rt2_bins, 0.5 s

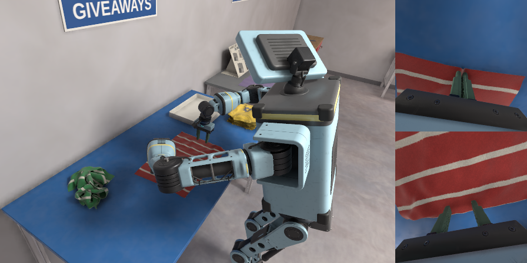R 499 -187 824, 1 0 -100, 100 0 1, 48. L 501 215 814, 0 0 -100, 100 0 0, 2. Base. Camera -23 922 1694, 37 -74 -56, -87 -50 8

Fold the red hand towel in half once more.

0 128 128 126 128 128 128 124 128 128 128 128 128 128 255 128 128 128
